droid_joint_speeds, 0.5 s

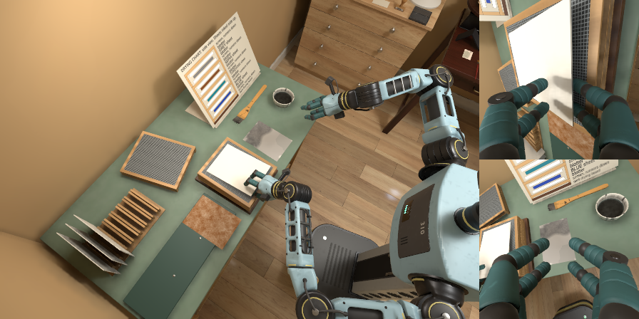R joints 113 80 -96 129 -111 75 -9, 503 -302 1050, 67 -5 -74, -38 -88 -28, 24, tips 18 -20 131, 19 20 131, -19 20 131, -19 -20 131. L joints 76 24 -81 95 43 -70 58, 598 1 923, 64 -20 -75, -71 22 -67, 28, tips 18 22 131, 19 -22 131, -19 -21 131, -19 22 131. Torso joints 641. Base. Camera 540 377 1853, 14 -43 -89, -93 -37 4

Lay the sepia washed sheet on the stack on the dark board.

[0.00, 0.00, 0.00, 0.00, 0.00, 0.00, 0.00, 0.78, 0.000, 0.000, 0.000, 0.000, 0.000, 0.000, 0.000, 0.000, 0.000, 0.000, 0.000, 0.000, 0.11, 0.10, 0.08, 0.26, 0.11, -0.19, 0.05, 0.77, 0.000, -0.002, 0.000, 0.000, 0.000, 0.000, 0.000, 0.000, 0.000, 0.000, 0.000, 0.000, -0.001, 0.000, 0.000, 0.000]
